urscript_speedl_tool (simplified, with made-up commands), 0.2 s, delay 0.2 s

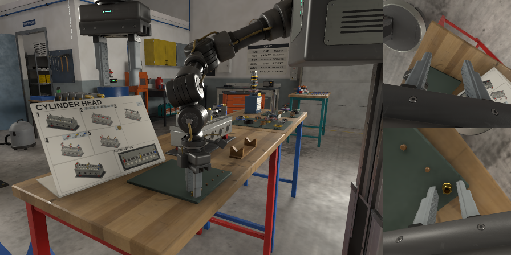R 5 325 663, 0 100 0, 48 0 -88, 30. L -129 8 453, 0 100 -1, -97 0 23, 48. Base. Camera 343, 0 21 98, 100 0 0

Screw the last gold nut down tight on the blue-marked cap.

right: speedl(in_tool([0.002, 0.001, 0.000, 0.00, 0.00, 0.00]), a=5)
right: rq_move(255)
left: speedl(in_tool([0.000, 0.000, 0.000, 0.00, 0.00, 0.00]), a=5)
left: rq_move(145)
set_base([0.000, 0.000, 0.00])
